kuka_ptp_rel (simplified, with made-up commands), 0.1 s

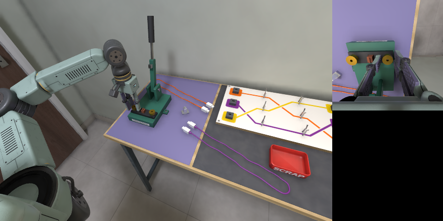R joints -56 104 75 111 71 99 137, 661 -18 865, 0 0 -100, 28 96 0, 33. Torso joints 530. Camera 203 -301 1328, 67 21 -71, 18 -98 -11

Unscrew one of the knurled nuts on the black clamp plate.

PTP_REL {A1 -0.35, A2 1.31, A3 0.82, A4 0.03, A5 -0.87, A6 -1.22, A7 -11.02}
GRIP(0.0)
